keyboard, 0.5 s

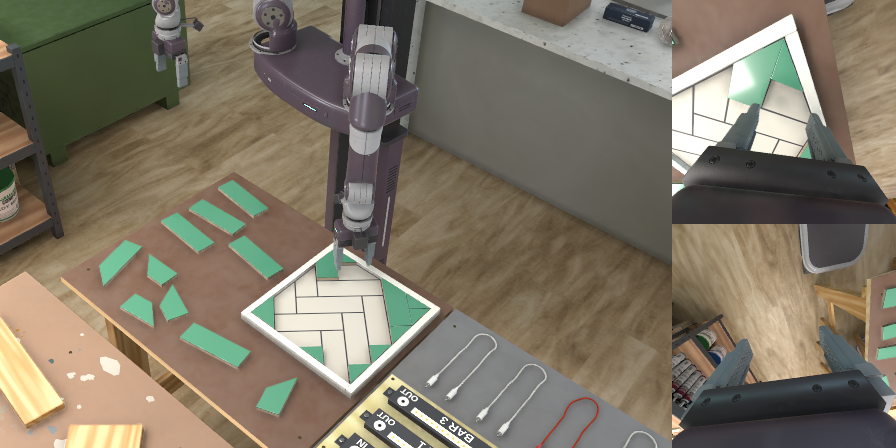R -396 1167 1925, -1 100 0, 68 1 -73, 94. L 118 1320 1360, 0 100 -1, 96 0 27, 66. Base. Camera 1382, 4 66 75, 100 -6 0

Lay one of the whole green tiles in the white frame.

L> a97 w93 q9
